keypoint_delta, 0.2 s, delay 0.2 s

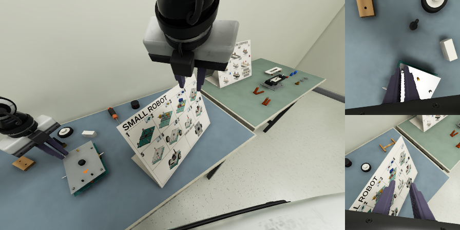R 50 168 283, 18 82 54, 95 0 -32, 36. L -453 449 213, -1 100 0, 31 1 95, 8. Base. Camera 1371, 0 72 70, 100 0 0

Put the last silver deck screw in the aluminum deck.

R500500500 L500505499498500494502500509 B500500500
